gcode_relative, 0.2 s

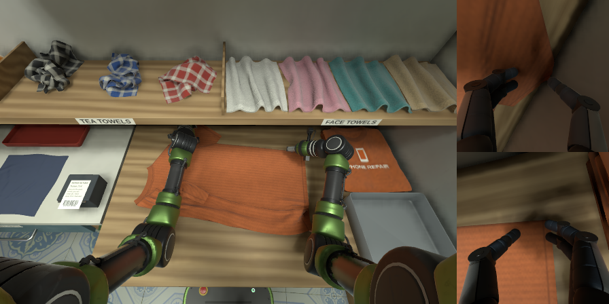R 650 -314 45, 52 -6 -85, -12 -99 0, 40, tips 0 -29 145, 12 27 146, -12 28 146. L 756 164 49, 56 -7 -83, 81 28 52, 48, tips 0 33 145, 12 -32 146, -12 -32 146. Base. Head 0 54. Camera 113 -1 802, 58 0 -82, 0 -100 0

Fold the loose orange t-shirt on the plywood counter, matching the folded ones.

T1 G91 G1 X-0.6 Y0.0 Z0.5 A0.0 B0.0 C0.0 S39.5
T2 G91 G1 X-0.6 Y-0.1 Z0.5 A0.0 B0.0 C0.0 S47.9
M100 (base) 17.1 0.0 0.0
